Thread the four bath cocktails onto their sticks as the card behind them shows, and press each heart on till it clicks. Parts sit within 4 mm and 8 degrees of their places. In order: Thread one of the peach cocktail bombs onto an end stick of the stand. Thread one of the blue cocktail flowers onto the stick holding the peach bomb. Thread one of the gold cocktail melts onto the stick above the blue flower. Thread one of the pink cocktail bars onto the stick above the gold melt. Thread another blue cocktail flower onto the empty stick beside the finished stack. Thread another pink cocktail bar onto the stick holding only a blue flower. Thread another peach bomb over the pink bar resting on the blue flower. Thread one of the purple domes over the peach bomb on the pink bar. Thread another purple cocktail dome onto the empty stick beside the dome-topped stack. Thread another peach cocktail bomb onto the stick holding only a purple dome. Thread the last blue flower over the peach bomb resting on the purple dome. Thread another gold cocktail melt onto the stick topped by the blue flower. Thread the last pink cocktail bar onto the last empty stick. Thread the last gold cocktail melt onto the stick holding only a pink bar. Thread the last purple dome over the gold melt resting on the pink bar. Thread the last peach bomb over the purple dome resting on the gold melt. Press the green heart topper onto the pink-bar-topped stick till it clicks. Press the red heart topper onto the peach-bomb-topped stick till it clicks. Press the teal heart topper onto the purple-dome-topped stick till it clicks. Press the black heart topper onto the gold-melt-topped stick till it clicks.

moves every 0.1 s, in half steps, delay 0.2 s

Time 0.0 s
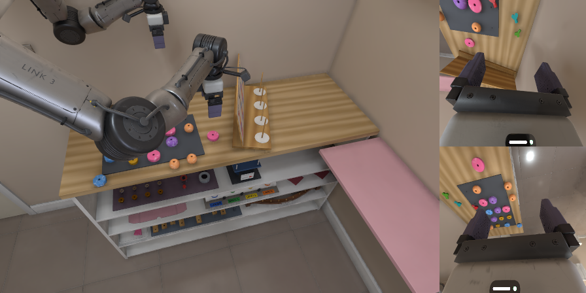C550 R498631398500600500523500403094e463584324 L445624486500600500477500597094e368605476

hold
B500500497
B500500491
B500500482
B500500472
B500500462
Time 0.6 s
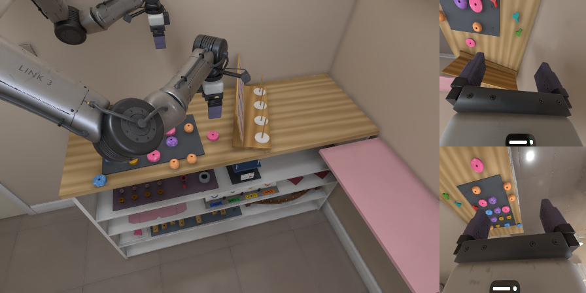C550 R498631396500600500521500402094e462584323 L446624484500600500479500598094e369605476

B500500453
B500500446
B500500439
B500500433
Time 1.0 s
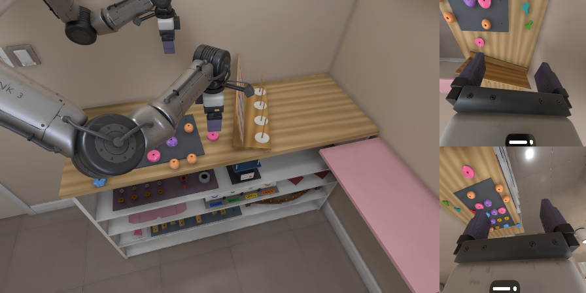C550 R499631381500600500510500400094e456584314 L458624475500600500490500600094e379605475

B500500427
B500500423
B500500420
B500500418
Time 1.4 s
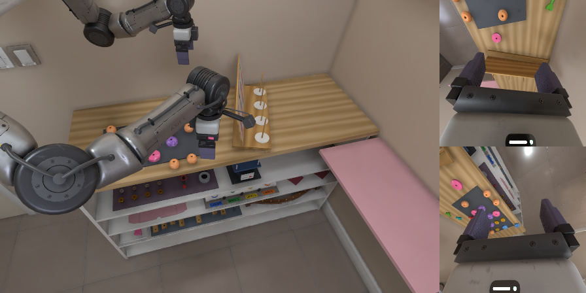C550 R497631355500600500489500401094e442584299 L476624455500600500511500599094e398605472

B500500417
B500500417
B500500419
B500500421
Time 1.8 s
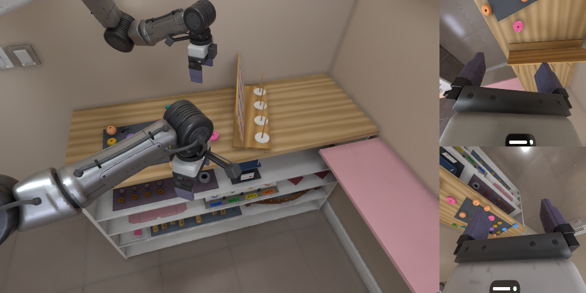C550 R487631326500600500466500406094e420584285 L491624428500600500534500594094e419605463

B500500424
B500500429
B500500435
B500500442
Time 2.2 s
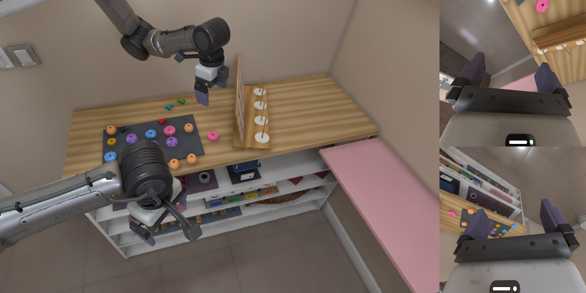C550 R472631301500600500445500417094e397584276 L499624399500600500555500583094e438605450

B500500449
B500500457
B500500465
B500500475
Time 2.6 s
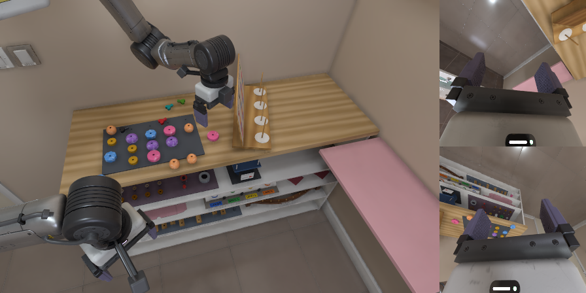C550 R457631285500600500432500427094e378584273 L500624378500600500568500573094e449605437

B500500484
hold
hold
hold
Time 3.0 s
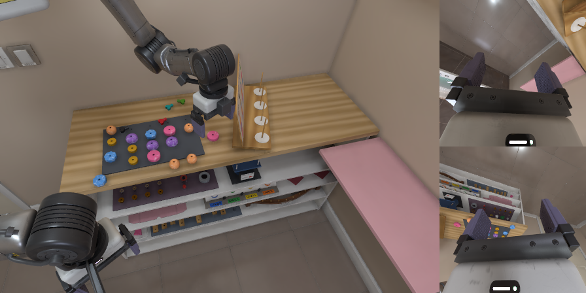C550 R451631280500600500427500432094e369584273 L500624369500600500573500568094e453605431

L492522516505502506500e509490526 B500500499
L480548533512502511462e520478555
L469576549520504516500e531466572
L462596556523506520500e540458569
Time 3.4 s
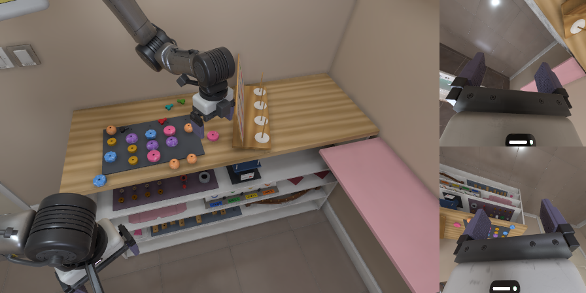C550 R451631280500600500427500432094e369584273 L499627371497600503574500568094e454604432

L458608561525506524500e528468551
L457610563526504522500e504490522
L456610562526506522500
L456610562526506522500
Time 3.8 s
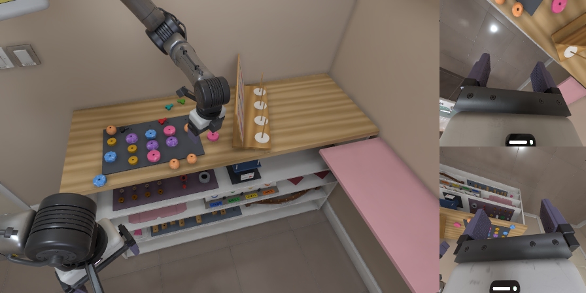C550 R451631280500600500427500432094e369584273 L491648383483596520576500565073e461597445

L458610561526506522500
L459608559527506521500
L462602556525506520500
L465596551525506517500
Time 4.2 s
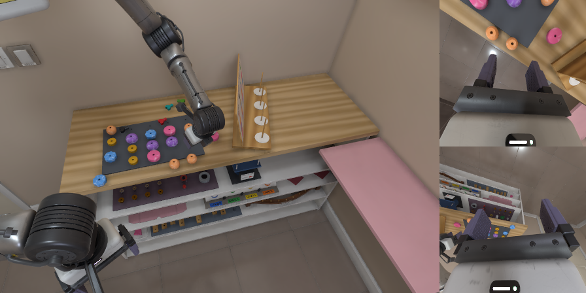C550 R450631280500600500427500432094e369584273 L482671396469586539579500562056e458599444

L475578536518504512500
L485558521510502507500
L495532511503502502500
hold
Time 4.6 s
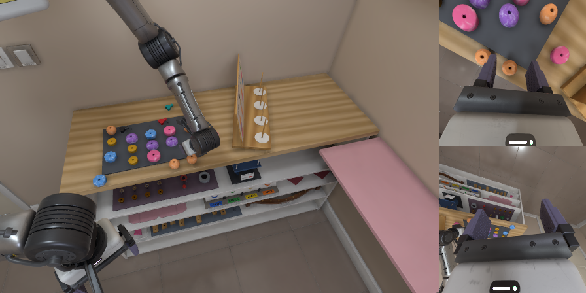C550 R450631280500600500427500432094e369584273 L475690406461575553581500559056e456603434

L500500500500500500500
hold
L500500500501502498500
L503506499504514498500
L504516501507524497500
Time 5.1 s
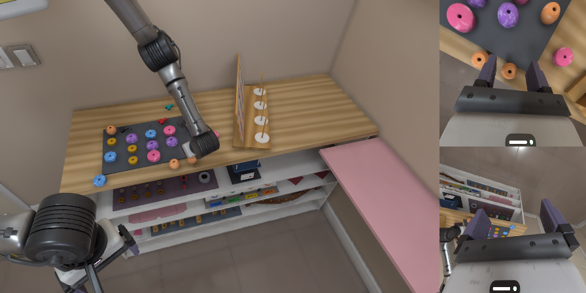C550 R450631280500600500427500432094e369584273 L475693407461574554581500559056e456604430

L503528499508524496500
L503536499507518497500
L502546501
L503550499
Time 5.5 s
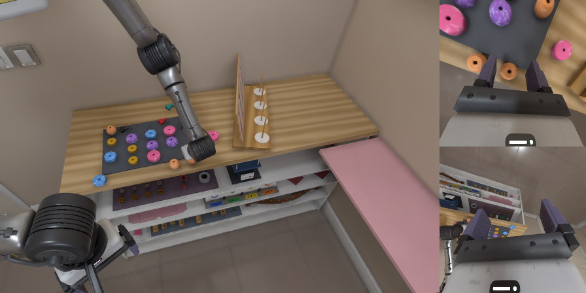C550 R450631280500600500427500432094e369584273 L475696407470573562588496547056e456605426

L500540500
L499524497
L500510500
hold
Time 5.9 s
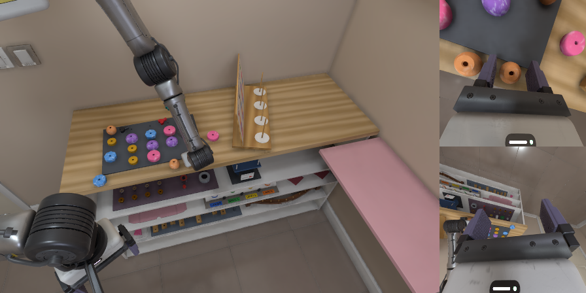C550 R450631280500600500427500432094e369584273 L475705407472572564590495544056e456606413

L502500501500502500500
L502500501500502500483
hold
hold
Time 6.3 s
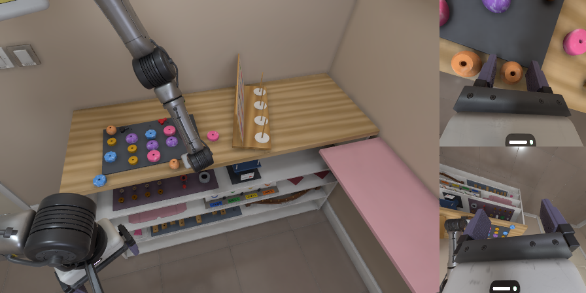C550 R450631280500600500427500432094e369584273 L475707407473572564590495543056e456606410

hold
hold
hold
hold
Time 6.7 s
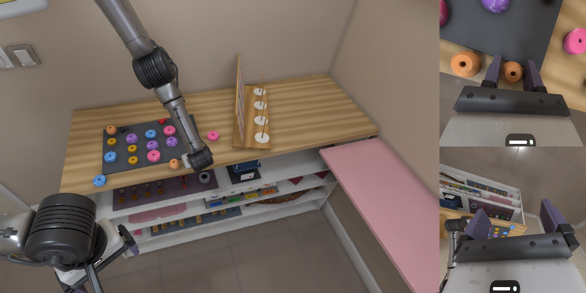C550 R450631280500600500427500432094e369584273 L475707407473572564590495543042e456606410

L500500500500500500497
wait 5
L501472503
L502444511500498500500
L511430548500494500500
L519430578499492502500
L525432602499490502500
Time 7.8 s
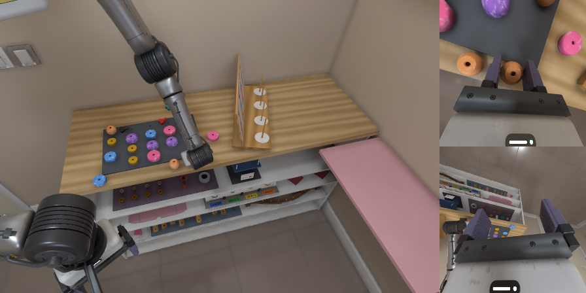C550 R450631280500600500427500432094e369584273 L476701408473572564590495543042e456606420

L527436610499488502500
L525438612497488501500
L527440610497488501500
L527440610499488502500
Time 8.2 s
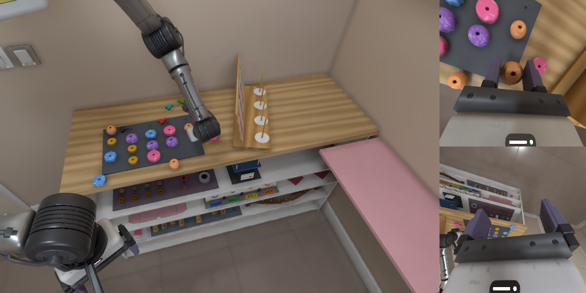C550 R450631280500600500427500432094e369584273 L480687426468572561587496550042e458598446

L526440607499488502500
L526440607499488502500
L527440610499490502500
L528440608500490500500
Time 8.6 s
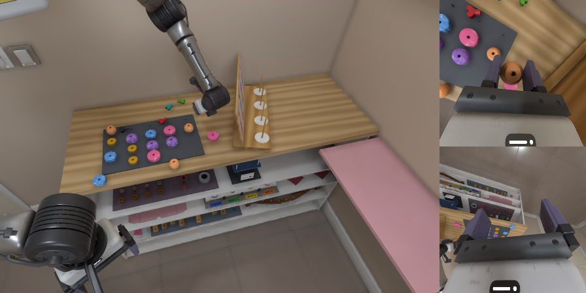C550 R450631280500600500427500432094e369584273 L486674450463573557582498557042e460585466

L528440608500488500500
L526440607499488502500
L526440607497490501500
L525444602497490501500
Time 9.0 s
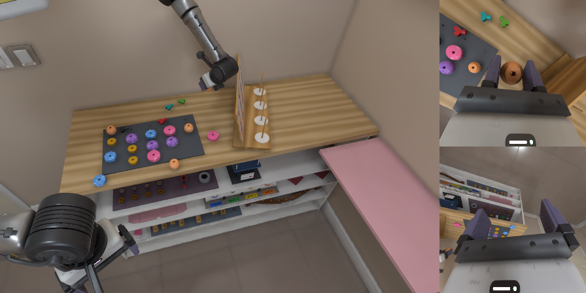C550 R450631280500600500427500432094e369584273 L491661473458574553577498564042e462569480

L523448593500490500500
L517458575500492500500
L512470554500494500500
L505484528
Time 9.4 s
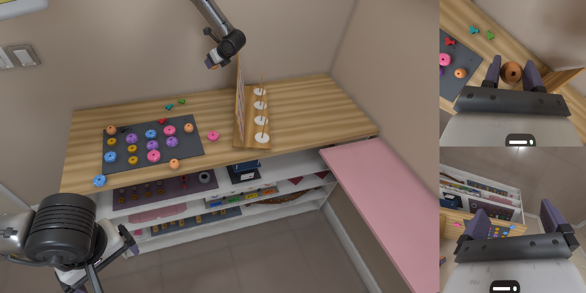C550 R450631280500600500427500432094e369584273 L497649494454574548572500569042e464556487

hold
L500500500
hold
hold
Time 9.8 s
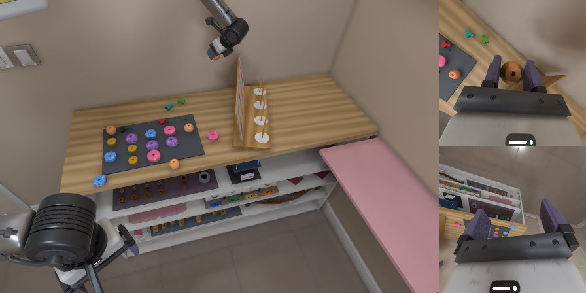C550 R450631280500600500427500432094e369584273 L498645502452575547570500571042e464552489

hold
B502503500
B506511500
B512523500
B519534501
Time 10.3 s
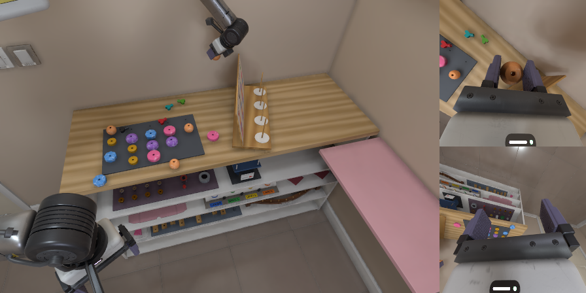C550 R451631280500600500427500432094e369584273 L499645502452574547570500571042e464552489

B524544501
B527551500
B530555500
B531556500
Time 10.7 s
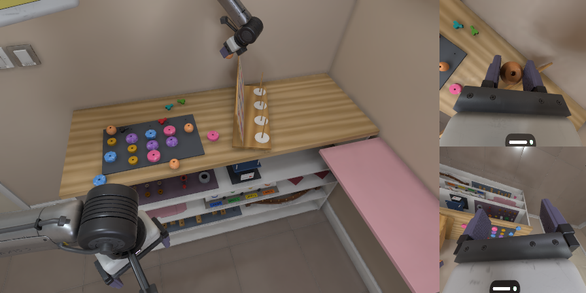C550 R468631284500600500427500432094e384584277 L515645506452574547570500571042e478552493

B530555500
B527550500
B524543500
B518533500
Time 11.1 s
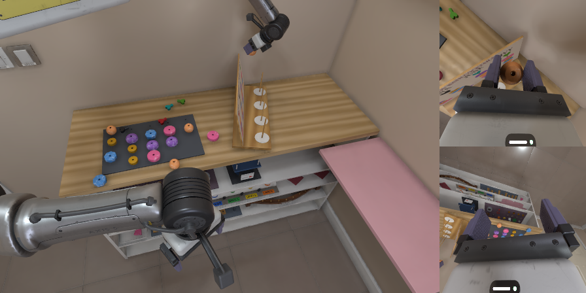C550 R495631291500600500427500432094e410584284 L542645513452574547570500571042e505552500

B512522500
B506510500
hold
hold
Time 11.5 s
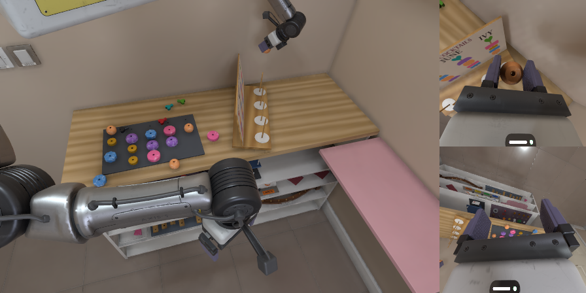C550 R509631295500600500427500432094e427584288 L556645517452574547570500571042e521552504

hold
hold
hold
hold
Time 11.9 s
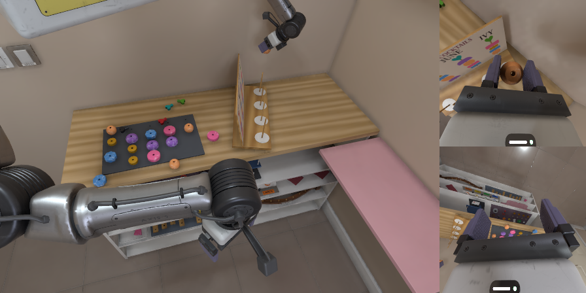C550 R509631295500600500427500432094e427584288 L556645517452574547570500571042e522552504

R500506500e500506500 L500506500e500506500
R500520500e500520500 L500520500e500520500
R500536500e500536500 L500536500e500536500
R500548500e499546502 L500548500e499548497
R500554500e501546503 L500554500e501554496
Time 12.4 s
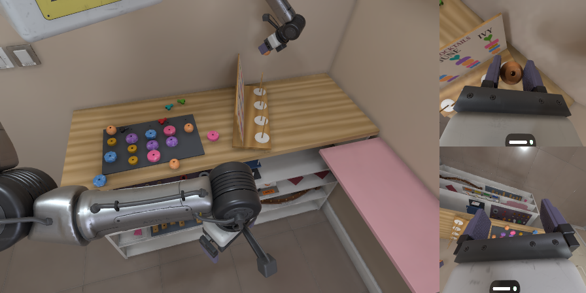C550 R509634295500600500427500432094e427585288 L556648517452574547570500571042e522554504

R500550500e499544502 L500550500e501550496
R500542500e500542500 L500542500e500542500
R500540500e500542500 L500540500e500540500
R500538500e500540500 L500538500e499538502
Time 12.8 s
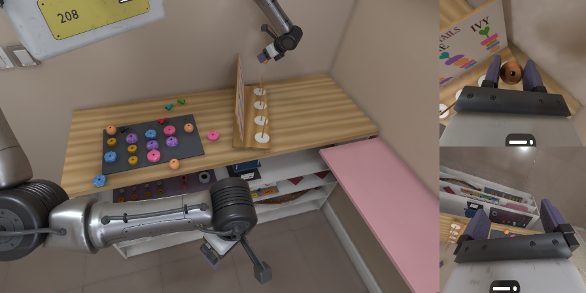C550 R509645295500600500427500432094e427595289 L556659517452574547570500571042e522565503

R500538500e500540500 L500538500e500538500
R502530501e499538497 L500532500e501532503
R500518500e501528496 L500518500e501518506
hold
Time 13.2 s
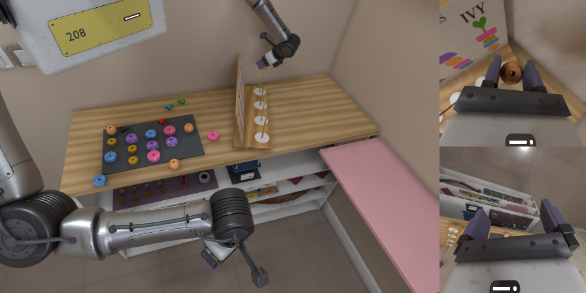C550 R509653295500600500427500432094e427604289 L556667517452574547570500571042e522573503

hold
hold
hold
L502508501
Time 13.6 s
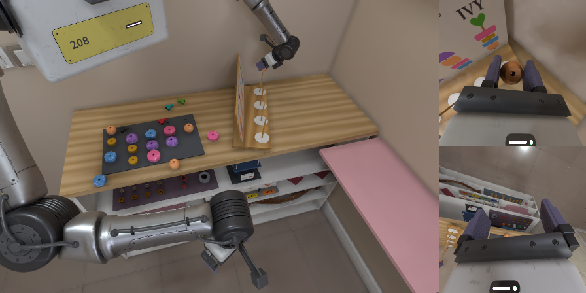C550 R509654294500600500427500432094e427607288 L556668517452574547570500571042e522575504

L504516501
L503522499
L500528500
L499548502
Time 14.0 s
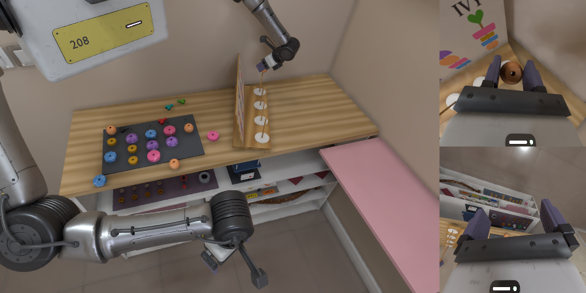C550 R509655295500600500427500432094e427607288 L556671517452574547570500571042e522577503

R500500500 L498568499
L499578497
L500580500
L500582500
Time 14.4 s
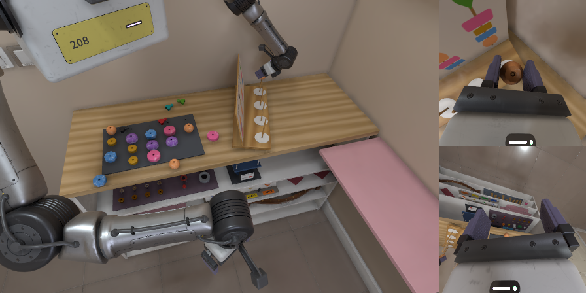C550 R509655295500600500427500432094e427607288 L556682517452574547570500572042e522586498

L501576498
L501554498
L500530500500500500513
L500514500
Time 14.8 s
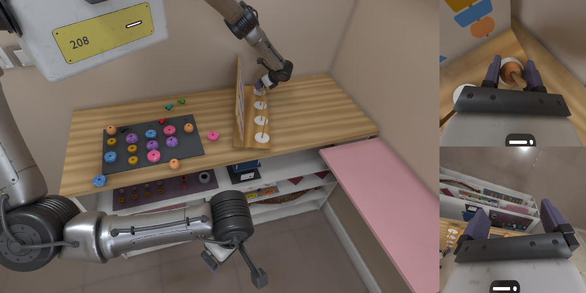C550 R509655295500600500427500432094e427607288 L556698517452574547570500572042e524602484

hold
hold
hold
hold
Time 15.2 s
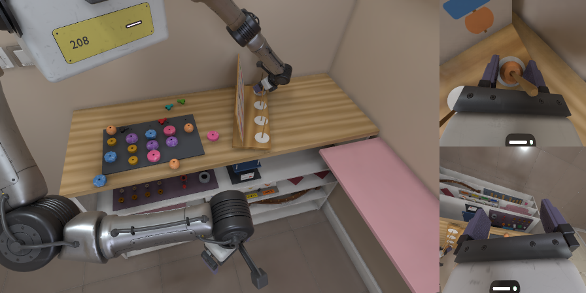C550 R509655295500600500427500432094e427607288 L556701517452574547570500572052e526606477

hold
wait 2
Le505490503
Le512486503
Le513484502
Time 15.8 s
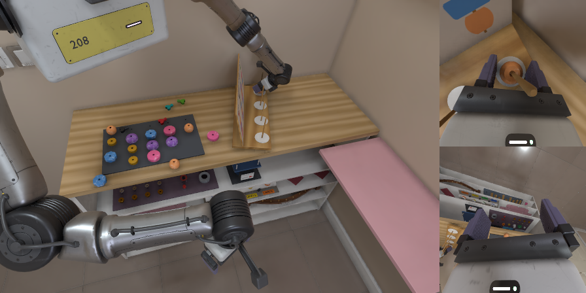C550 R509655295500600500427500432094e427607288 L556701517452574547570500572055e526606477

Le514486500
hold
Le514488497
hold
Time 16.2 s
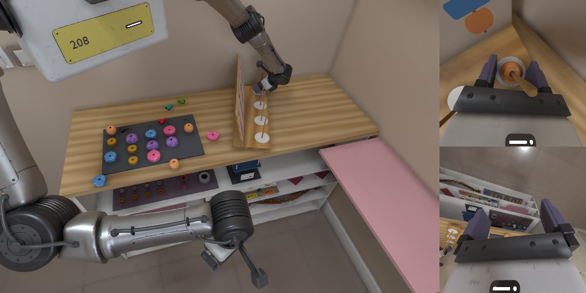C550 R509655295500600500427500432094e427607288 L556701517452574547570500572055e529603478

Le517486497
hold
Le514488493
hold
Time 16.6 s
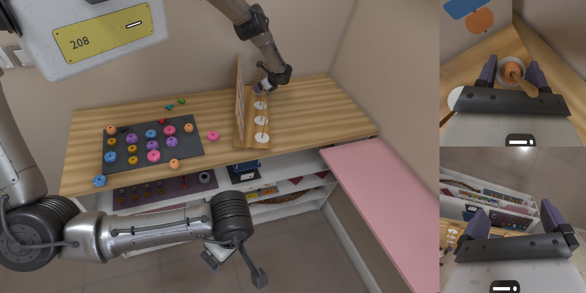C550 R509655295500600500427500432094e427607288 L556701517452574547570500572055e532602478

Le512492493
L498500499500500500500
L500500500
hold
